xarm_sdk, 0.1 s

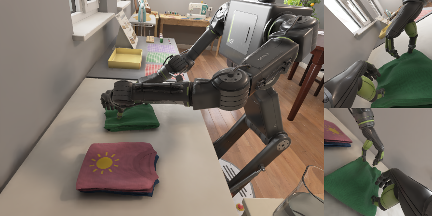R 492 -7 52, 27 1 -96, 96 7 27, 32, tips 15 24 124, 21 70 125, 4 70 125, -12 67 121, -28 71 109. L 600 72 57, 7 -26 -96, -22 94 -27, 34, tips 15 -22 124, 21 -71 125, 4 -71 125, -12 -72 122, -28 -74 109. Base. Camera 607 760 495, -23 -82 -52, -97 22 7
right.set_servo_cartesian([492.5, -7.1, 52.5, 164.3, 0.6, 93.8])
right.set_gripper_position(281)
right.move_thumb(14.9, 23.5, 124.1)
right.move_index(21.0, 70.3, 125.1)
right.move_middle(4.0, 70.1, 124.8)
right.move_ring(-12.3, 67.0, 121.2)
right.move_little(-27.6, 71.0, 109.2)
left.set_servo_cartesian([600.0, 71.6, 56.5, -164.2, 0.6, -166.8])
left.set_gripper_position(302)
left.move_thumb(14.5, -22.0, 124.5)
left.move_index(20.7, -71.1, 125.2)
left.move_middle(4.0, -71.1, 125.2)
left.move_ring(-12.3, -72.2, 121.8)
left.move_little(-27.8, -74.1, 109.2)
base.move(0.0, 0.0, 0.0)

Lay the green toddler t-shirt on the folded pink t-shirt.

right.set_servo_cartesian([488.9, -7.4, 57.3, 163.2, 0.8, 96.2])
right.set_gripper_position(306)
right.move_thumb(15.0, 22.5, 123.9)
right.move_index(21.0, 71.6, 125.1)
right.move_middle(4.0, 71.4, 124.8)
right.move_ring(-12.4, 72.0, 121.7)
right.move_little(-27.5, 73.3, 109.1)
left.set_servo_cartesian([587.3, 72.4, 64.1, -163.6, 0.1, -163.3])
left.set_gripper_position(303)
left.move_thumb(14.9, -22.1, 124.6)
left.move_index(20.8, -72.0, 125.1)
left.move_ring(-12.1, -72.5, 121.8)
left.move_little(-28.2, -73.7, 109.0)
base.move(0.0, 0.1, 0.0)
